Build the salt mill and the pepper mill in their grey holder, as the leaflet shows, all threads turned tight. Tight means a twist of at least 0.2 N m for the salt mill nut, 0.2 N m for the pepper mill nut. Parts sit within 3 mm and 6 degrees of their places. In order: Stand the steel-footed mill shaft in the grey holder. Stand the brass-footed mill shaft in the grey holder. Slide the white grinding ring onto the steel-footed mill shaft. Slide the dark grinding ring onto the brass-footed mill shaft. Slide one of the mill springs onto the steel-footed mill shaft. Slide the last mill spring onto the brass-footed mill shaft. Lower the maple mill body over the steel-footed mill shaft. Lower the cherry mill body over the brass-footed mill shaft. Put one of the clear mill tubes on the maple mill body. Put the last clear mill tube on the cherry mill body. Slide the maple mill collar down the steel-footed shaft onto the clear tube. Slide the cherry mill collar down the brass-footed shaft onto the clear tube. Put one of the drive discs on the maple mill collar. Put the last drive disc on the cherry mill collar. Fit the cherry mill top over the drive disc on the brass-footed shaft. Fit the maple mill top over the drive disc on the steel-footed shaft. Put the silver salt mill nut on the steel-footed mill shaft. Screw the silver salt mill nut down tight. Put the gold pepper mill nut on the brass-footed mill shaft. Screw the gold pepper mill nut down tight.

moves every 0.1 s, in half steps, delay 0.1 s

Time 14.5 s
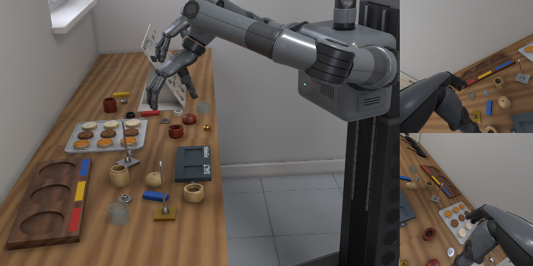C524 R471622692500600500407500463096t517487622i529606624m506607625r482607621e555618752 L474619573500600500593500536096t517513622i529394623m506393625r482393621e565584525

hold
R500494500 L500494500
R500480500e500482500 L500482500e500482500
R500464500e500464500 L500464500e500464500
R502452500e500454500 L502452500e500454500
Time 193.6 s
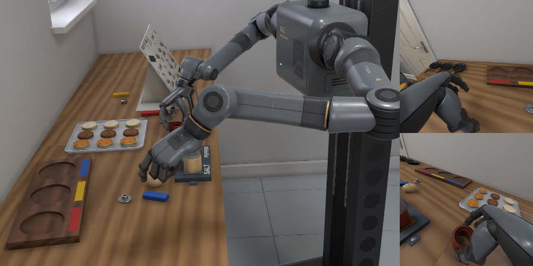C524 R466677670515591460403505475032t516512623i526575625m506545564r487542557e549610751 L470641512477591535577495564044t517495624i527413625m506457575r487460566e591607502

R488430441500474500500
R487426433500470500500
R487424429500468500500
R488424427500468500500
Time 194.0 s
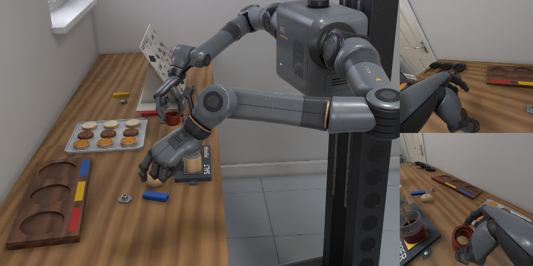C524 R464662657522591464410505456032t516512623i526575625m506545564r487542557e536604749 L469641512477591535577495564044t517495624i527413625m506457575r487460566e591607502

R488426427500468500500t504515499r500501499
R491426429500468500500
R503428433498468500500
R522436441498468500500
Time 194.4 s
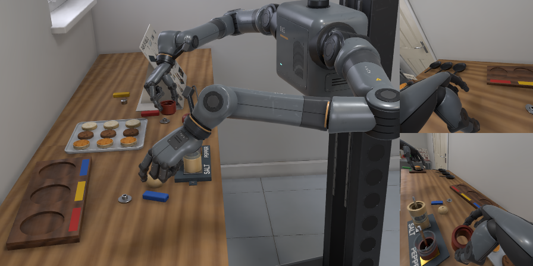C524 R462646642530591471423505436032t517512624i526575625m506545564r486543556e521608742 L469641512477591535577495564044t517495624i527413625m506457575r487460566e591607502

R551446450500468500500
R570456459500470500500
R571470468500474500500
R560486476498478500500
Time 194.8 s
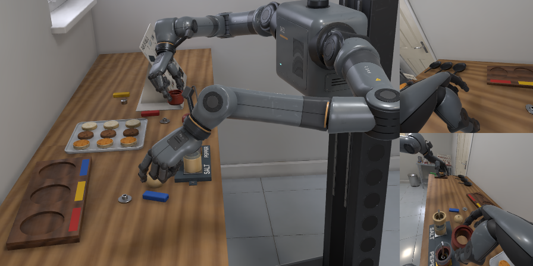C524 R474635632536591479440505420032t517512624i526575625m506545564r486543556e516608738 L470641512477591535577495564044t517495624i527413625m506457575r487460566e591607502

R539512484498486498500
R517536492500492498500
R504558498
R500568500
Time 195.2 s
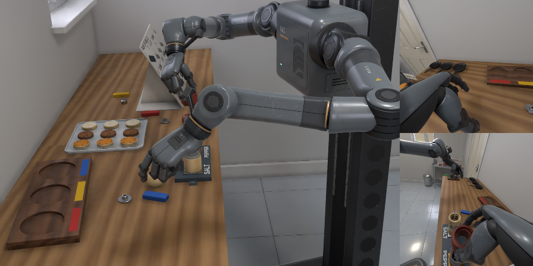C524 R481639629538591482448505415032t517512624i526575625m506545564r486543556e516611738 L470641512477591535577495564044t517495624i527413625m506457575r487460566e591607502

R500566500
R500556500
R500538500
R500518500t502514498
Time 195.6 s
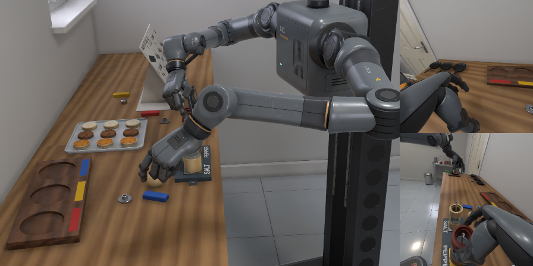C524 R481653629538591482448505415032t517512624i526575625m506545564r486543556e518616737 L470641512477591535577495564044t517495624i527413625m506457575r487460566e591607502

R500506500
hold
hold
hold
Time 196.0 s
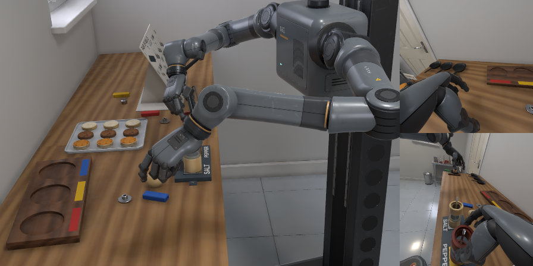C524 R481654629538591482448505415032t517512623i526575625m506545564r486543556e518616737 L470641512477591535577495564044t517495624i527413625m506457575r487460566e591607502

hold
R500504500
R502508498
R502512498
R500512498
R500510498
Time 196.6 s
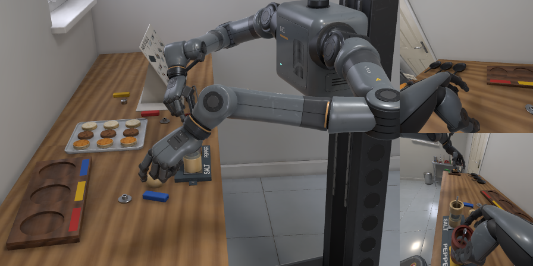C524 R481656629538591482448505415032t517512623i526575625m506545564r486543556e519617737 L470641512477591535577495564044t517495624i527413625m506457575r487460566e591607502

R500508500
R502508502
R502508502
R502506500
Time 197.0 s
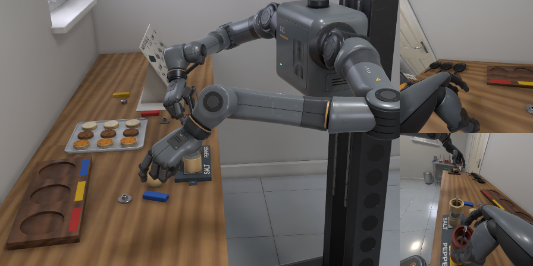C524 R481658629538591482448505415032t517512623i526575625m506545564r486543556e519618737 L469641512477591535577495564044t517495624i527413625m506457575r487460566e591607502

R500504500
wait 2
R500504500t501511499i499490498
Rt500504500i499497500
Rt500499500i500501500
Rt500499500i500501500
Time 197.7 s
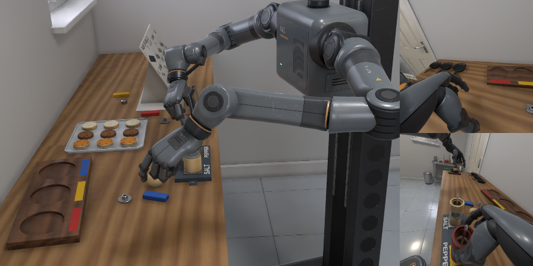C524 R481659629538591482448505415034t517511623i526576625m506545564r486543556e519618737 L470641512476591535577495564044t517495624i527413625m506457575r487460566e591607502

Rt500498500i500502500
Rt500498500i500502500
R500494502t500495500i501507500m500500502r500499502
R498482502t500494500i501509500m500499505r500499505
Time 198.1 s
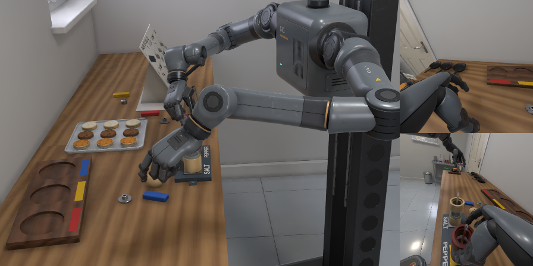C524 R481659629538591482448505415038t517508623i527580625m506545564r486543557e519618737 L469641512477591535577495564044t517495624i527413625m506457575r487460566e591607502

R494462503t500497500m500498507r500499505
R494446503m500499507r500499505
R494436503m500500506r500499505
R494432503i500501500r500499505
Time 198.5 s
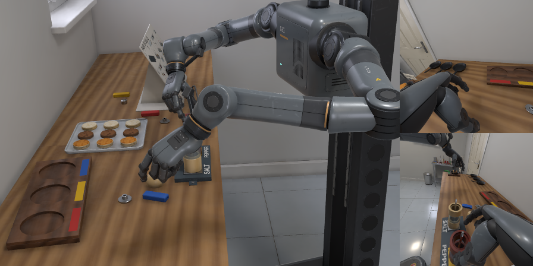C524 R480648629538591482448505415044t517505623i527587625m506543573r487541563e517614737 L469641512477591535577495564044t517495624i527413625m506457575r487460566e591607502

R496446502
R498468500m500500501
R500486500
hold
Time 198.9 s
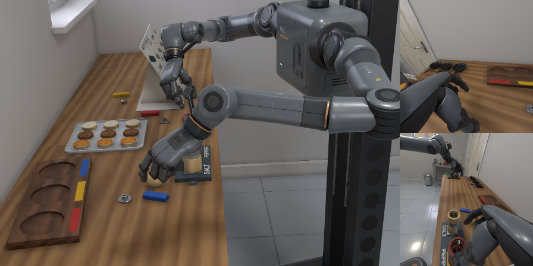C524 R479640630538591482448505415045t517505623i527587625m506543575r487541567e516611737 L470641512477591535577495564044t517495624i527413625m506457575r487460566e591607502

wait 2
Ri500501500
Rt500496501i501505501
Rt500490500i501512500
Rt500486499i501513499
Rt500487498i501512498
